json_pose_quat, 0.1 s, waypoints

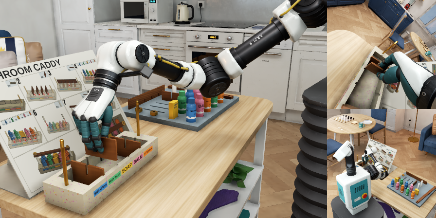R 565 -481 92, 2 2 -100, 97 25 2, 0, tips 16 39 124, 24 53 126, 7 53 125, -10 43 56, -22 42 51. Base. Camera 1014 113 429, -71 -62 -32, -66 76 -1
{"arm": {"position": [0.565, -0.481, 0.092], "rotation": [0.002, 0.614, 0.789, 0.013], "gripper": 0.000, "thumb": [0.016, 0.039, 0.124], "index": [0.024, 0.053, 0.126], "middle": [0.007, 0.053, 0.125], "ring": [-0.010, 0.043, 0.056], "little": [-0.022, 0.042, 0.051]}, "base": [0.000, 0.000, 0.000]}

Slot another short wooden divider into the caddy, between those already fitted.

{"arm": {"position": [0.565, -0.482, 0.091], "rotation": [0.003, 0.614, 0.790, 0.012], "thumb": [0.019, 0.059, 0.116], "index": [0.021, 0.042, 0.121], "middle": [0.006, 0.042, 0.119]}}
